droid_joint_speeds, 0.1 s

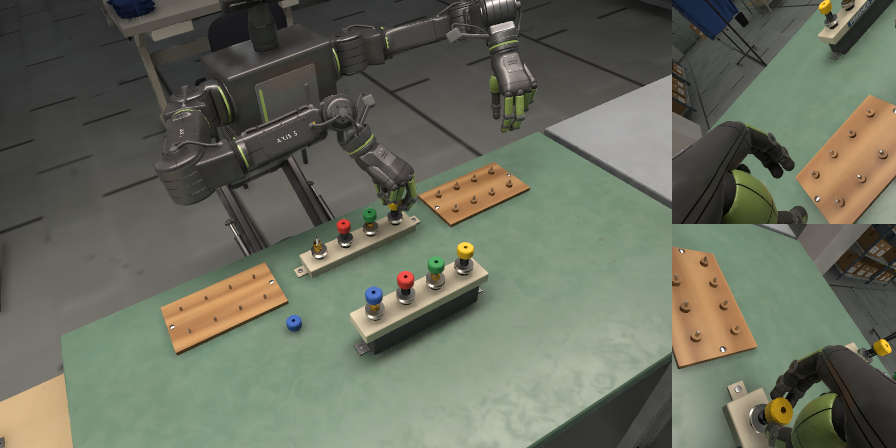R joints 98 25 -84 104 71 -74 52, 486 14 80, -1 0 -100, 87 50 -1, 19, tips 14 30 124, 24 64 125, 6 64 125, -10 41 57, -21 41 53. L joints 101 68 -75 103 90 -78 15, 489 312 150, 0 0 -100, -93 36 0, 37, tips 16 -21 124, 23 -73 126, 6 -73 125, -10 -40 66, -21 -39 59. Torso joints 275. Base. Camera 1113 -468 743, -65 35 -67, 55 83 -10

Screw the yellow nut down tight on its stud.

[0.16, -0.58, -0.15, -0.18, -0.27, -1.24, 2.07, 0.95, 0.000, 0.000, 0.000, 0.000, 0.000, 0.000, 0.000, 0.000, 0.000, 0.000, 0.000, 0.000, 0.000, 0.000, 0.000, 0.00, 0.00, 0.00, 0.00, 0.00, 0.00, 0.00, 0.62, 0.000, 0.000, 0.000, 0.000, 0.000, 0.000, 0.000, 0.000, 0.000, 0.000, 0.000, 0.000, 0.000, 0.000, 0.000, 0.000, 0.000, 0.000, 0.00]
